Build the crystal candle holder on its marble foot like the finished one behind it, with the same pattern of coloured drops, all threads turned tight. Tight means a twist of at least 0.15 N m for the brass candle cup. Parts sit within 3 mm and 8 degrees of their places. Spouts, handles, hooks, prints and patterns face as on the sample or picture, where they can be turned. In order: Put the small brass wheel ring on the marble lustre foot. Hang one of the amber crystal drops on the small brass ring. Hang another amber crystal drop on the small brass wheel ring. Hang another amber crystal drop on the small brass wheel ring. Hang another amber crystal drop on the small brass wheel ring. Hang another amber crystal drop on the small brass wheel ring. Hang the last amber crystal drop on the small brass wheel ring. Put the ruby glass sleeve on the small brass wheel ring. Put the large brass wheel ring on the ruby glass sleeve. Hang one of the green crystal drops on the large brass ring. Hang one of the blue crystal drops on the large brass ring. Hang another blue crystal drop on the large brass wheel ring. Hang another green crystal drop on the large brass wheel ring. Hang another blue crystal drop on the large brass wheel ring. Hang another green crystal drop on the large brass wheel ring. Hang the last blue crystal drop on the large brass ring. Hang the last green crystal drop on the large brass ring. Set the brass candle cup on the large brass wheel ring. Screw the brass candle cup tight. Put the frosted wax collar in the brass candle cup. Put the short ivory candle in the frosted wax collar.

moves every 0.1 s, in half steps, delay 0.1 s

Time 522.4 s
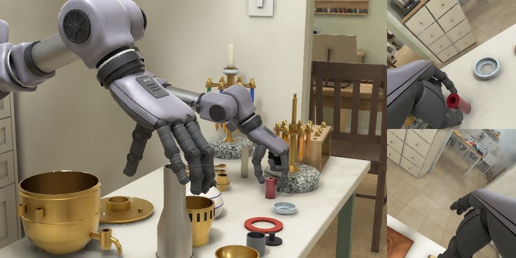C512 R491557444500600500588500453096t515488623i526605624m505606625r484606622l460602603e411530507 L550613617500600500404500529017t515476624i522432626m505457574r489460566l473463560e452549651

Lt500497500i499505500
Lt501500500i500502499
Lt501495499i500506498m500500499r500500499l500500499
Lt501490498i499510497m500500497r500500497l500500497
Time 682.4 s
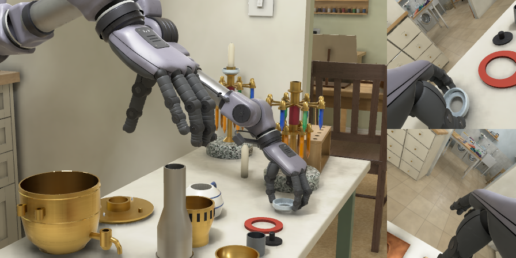C512 R491542445500600500588500453096t515488623i526605624m505606625r484606622l460602603e411515507 L555617591500600500425500566052t515487624i524420626m505420625r489460561l473462556e475525633

L501396499
L500390497i500506500r500499497l500499498
L500388497
L500388500
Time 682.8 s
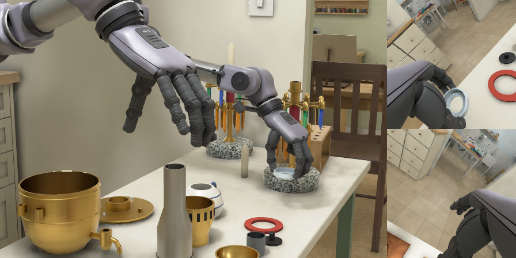C512 R491542445500600500588500453096t515488623i526605624m505606625r484606622l460602603e411514507 L555596590500600500425500566052t515487624i523420625m505420625r488459558l473462554e465529636

L501388501t501488499r500499499l500499498
L503390500
L503394503
L505398510
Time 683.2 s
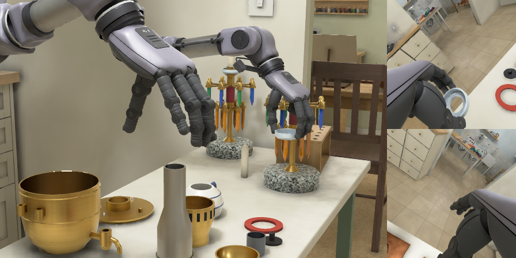C512 R491542445500600500588500453096t515488623i526605624m505606625r484606622l460602603e411515507 L555572591500600500425500566052t515487624i523420626m505420625r488458557l472461552e462529635

L508412524
L511428538
L513444556
L517454576
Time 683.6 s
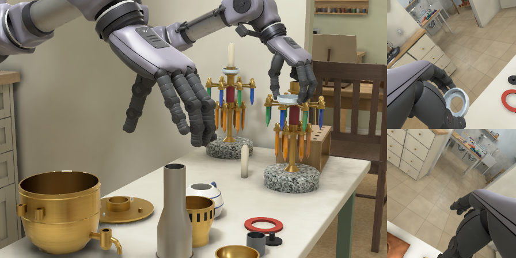C512 R491542444500600500588500453096t515488623i526605624m505606625r484606622l460602603e411515507 L556553596500600500425500566052t515487624i523420626m505420625r488458556l472461551e466529636

L522472591500500500500
L524486601
L525496605
L525498608
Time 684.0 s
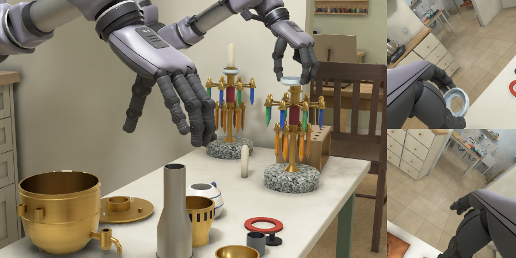C512 R491542444500600500588500453096t515488623i526605624m505606625r484606622l460602603e411515507 L560546614500600500425500566052t515487624i523420626m505420625r488458556l472461551e474529657

L524500607
L522500600
L518500577
L513500553
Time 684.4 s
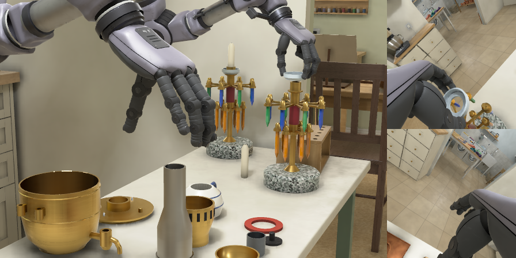C512 R491542445500600500588500453096t515488623i526605624m505606625r484606622l460602603e411515507 L566546636500600500425500566052t515487624i523420626m505420625r488458556l472461551e479521686

L505500524
L502500507
L500500500
hold
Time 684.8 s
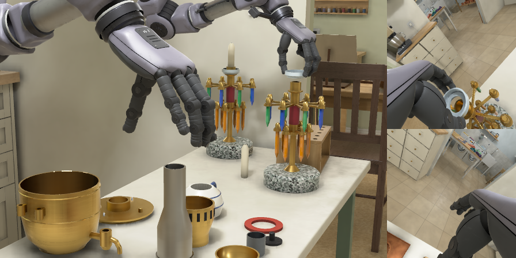C512 R490542444500600500588500453096t515488623i526605624m505606625r484606622l460602603e411515507 L567546643500600500425500566052t515487624i523420626m505420625r488458556l472461551e480516695

hold
L500504500
L500510500
L499512499501500501500
L499512499
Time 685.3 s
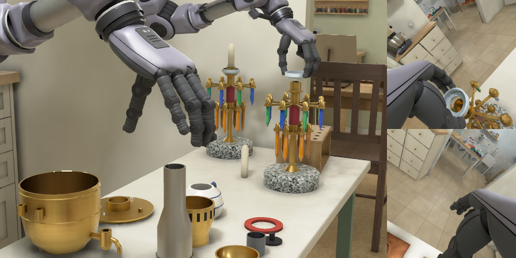C512 R491542445500600500588500453096t515488623i526605624m505606625r484606622l460602603e411515507 L567547643500600500425500566052t515487624i523420626m505420625r488458556l472461551e479517695

L500512500
L500512500
L500512500
L500512500
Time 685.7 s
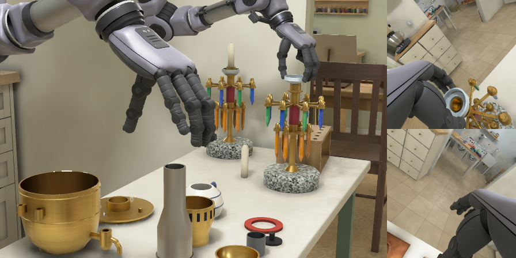C512 R491542445500600500588500453096t515488623i526605624m505606625r484606622l460602603e411515507 L567550643499600501425499566052t515487624i523420626m505420625r488458556l472461551e479518694

L500512500
L500510500
L500510500
L500512500
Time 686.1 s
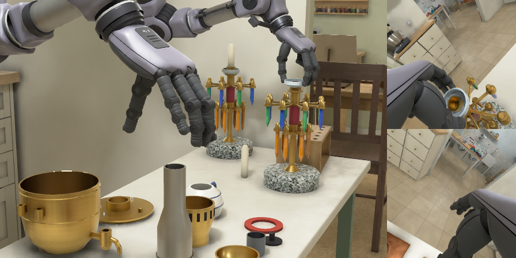C512 R491542444500600500588500453096t515488623i526605624m505606625r484606622l460602603e411515507 L567552643499600501425499566052t515487624i523420626m505420625r488458556l472461551e478519693

L500512500
L500512500
L500510500
L500508500
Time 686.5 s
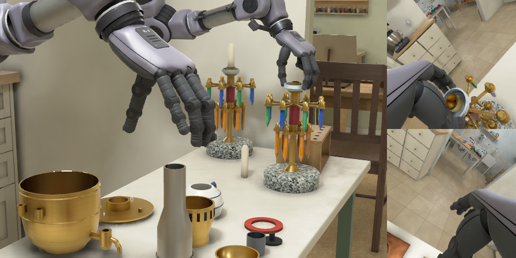C512 R491542445500600500588500453096t515488623i526605624m505606625r484606622l460602603e411515507 L567555643499600501425499566052t515487624i523420626m505420625r488458556l472461551e477520692

L500500500
hold
hold
hold
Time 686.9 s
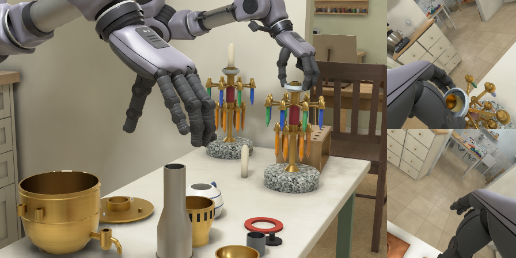C512 R491542445500600500588500453096t515488623i526605624m505606625r484606622l460602603e411515507 L567555643500600501425499566052t515487624i523420626m505420625r488458556l472461551e477520692

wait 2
Lt501490499i500505499m500504499r500499499l500499499
Lt500496500i500502500m500502500l500499500
Lt500501500i500499500m500499500r500501500l500501500
Lr500501501l500501501
Lt500501500i500499500m500499500
Lt500501500i500499500m500499500
Lt500502500i500497500m500497500
Lt500504500i500496500m500496500
Lr500501502l500501502
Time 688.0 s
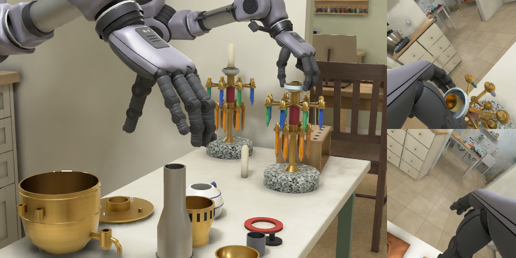C512 R491542445500600500588500453096t515488623i526605624m505606625r484606622l460602603e411515507 L567555643499600501425499566058t514490624i524417626m505417625r488458557l472461552e477520692

Lt500502500r500501505l500501504
L500498500i500499500m500499500r500501505l500501505
L500482500500498503500t501503500i500496500m500496500r500501506l500501505
L500466503500496503500t501498500i500501500m500502500r500501505l500501504
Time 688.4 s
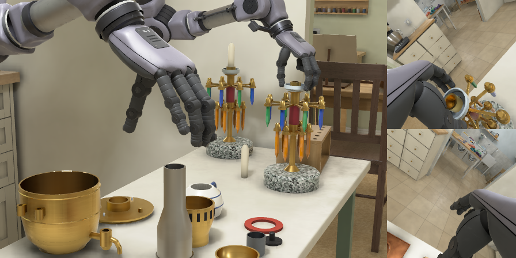C512 R490542444500600500588500453096t515488623i526605624m505606625r484606622l460602603e411515507 L567555643499600501425499566063t514493624i524414626m505414625r489459561l473462556e477520692

L499460513500490500500t500494500i500505500m500506500
L494472530500484500500t500490500i499509500m500510500
L491500554500478500500t500489500i499510500m500511500
L487528578500470500500t500490500i499510500m500505500
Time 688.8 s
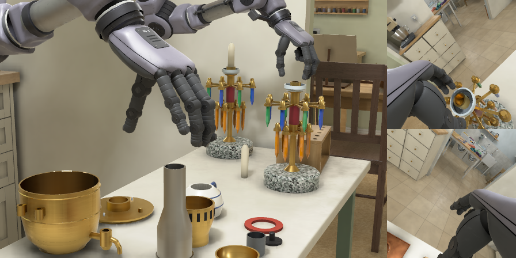C512 R491542444500600500588500453096t515488623i526605624m505606625r484606622l460602603e411515507 L567548647499600501419498559051t515486624i524419626m505420625r489460566l473463559e478516697

L482548593500466500500t500497500i500505500m500505500
L480554596499464499500t500497500i500504500m500504500
L471560590499462499500i500503499m500503499
L456564577500462500500t500493499i500505499m500504499r500499498l500499499
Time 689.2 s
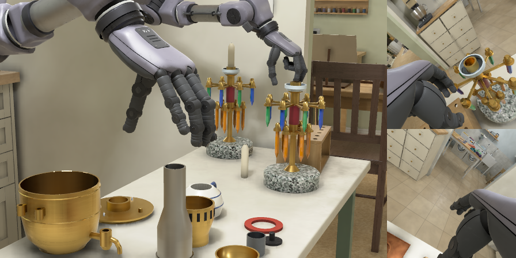C512 R491542445500600500588500453096t515488623i526605624m505606625r484606622l460602603e411514507 L563558667499600500407499537038t515480625i523427626m505427625r489460566l473463559e470507714

L440572550500462500500t500499500i500501500m500501500r500500501l500500501
L429578521501462499500i500499500r500500501l500500501
L426582483501462499500l500500501
L435578453500462500500i500499500m500499500
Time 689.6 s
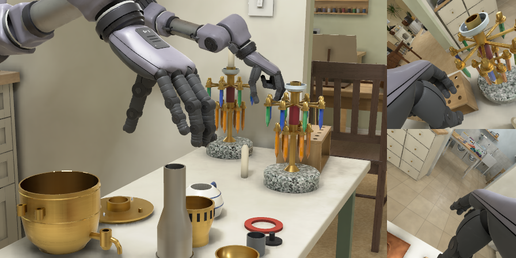C512 R491542445500600500588500453096t515488623i526605624m505606625r484606622l460602603e411515507 L550574676499600500400499509034t515478624i523429625m505429625r489460566l473463560e457508717

L452568431500464500500
L462562424500466500500
L471550440500472500500
L476540467501480499500
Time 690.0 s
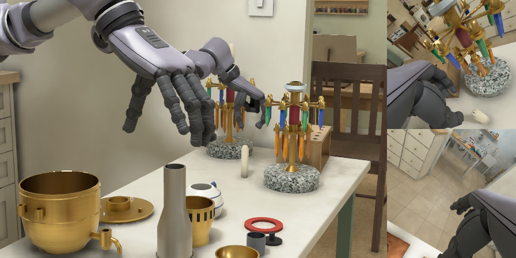C512 R490542444500600500588500453096t515488623i526605624m505606625r484606622l460602603e411515507 L540588661499600499401499483035t515478625i523428625m505428625r489460566l473462560e441527691

L487522488
L496508496500498500500
hold
hold
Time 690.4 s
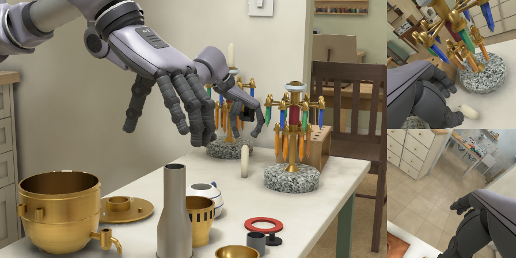C512 R491542445500600500588500453096t515488623i526605624m505606625r484606622l460602603e411515507 L537592659500600499403500477035t515478625i523428625m505428625r489460566l473462560e437530681

L500518503
L499536504
L500546503
L501548501t500498500i500501500m500501500
